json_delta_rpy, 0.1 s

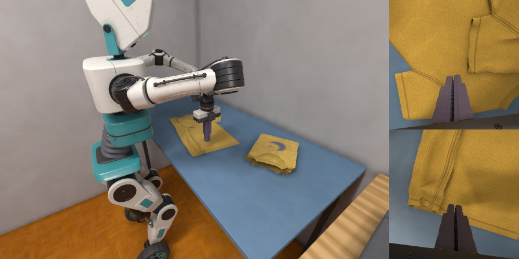R 381 -181 61, 1 0 -100, 100 7 1, 2. L 521 110 56, 0 0 -100, -86 50 0, 2. Base. Camera -30 -824 555, 41 77 -50, 87 -48 -4

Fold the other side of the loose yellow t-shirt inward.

{"right": {"position": {"x": 7.5, "y": -1.3, "z": -0.1}, "grip": 0.22}, "left": {"position": {"x": 4.2, "y": -1.2, "z": -0.1}, "rotation": {"roll": 0.5, "pitch": -0.2, "yaw": 0.0}, "grip": 0.22}}
